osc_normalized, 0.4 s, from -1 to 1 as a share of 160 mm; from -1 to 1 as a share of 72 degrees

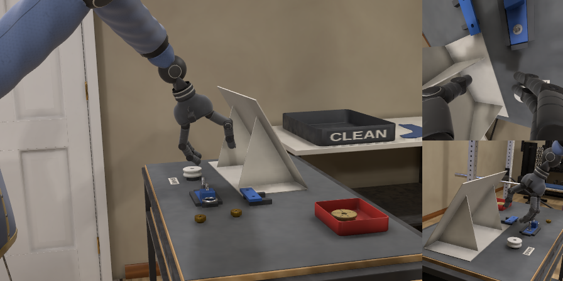R 730 206 132, 39 20 -90, -92 15 -37, 86, tips 0 -55 177, 15 53 178, -15 53 178. Camera 721 -1333 464, 0 98 -20, 100 -1 -3

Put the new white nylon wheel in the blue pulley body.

[-0.260, 0.435, -0.081, -0.158, 0.202, 0.152, -0.12, 0.000, 0.000, 0.000, 0.000, 0.000, 0.000, 0.000, 0.000, 0.000]
